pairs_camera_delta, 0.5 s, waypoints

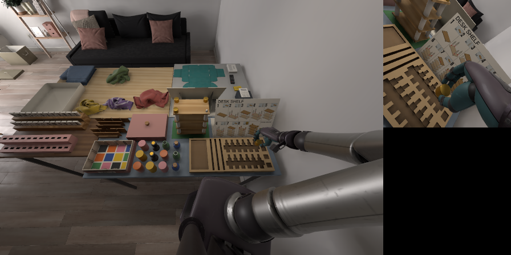R 372 78 702, 0 53 85, -37 -79 49, 23, tips 15 27 124, 23 65 125, 5 65 125, -10 43 56, -22 42 51. Camera 868, 0 -54 -84

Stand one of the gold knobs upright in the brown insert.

position x=+116 y=+114 z=+46 rotation rx=+0.1 ry=+9.7 rz=+15.4 grip=-15 thumb thumb_x=+1 thumb_y=+13 thumb_z=-3 index index_x=-1 index_y=-6 index_z=-1 middle middle_x=+0 middle_y=-7 middle_z=-3 ring ring_x=+0 ring_y=+0 ring_z=+0 little little_x=+1 little_y=-1 little_z=+1
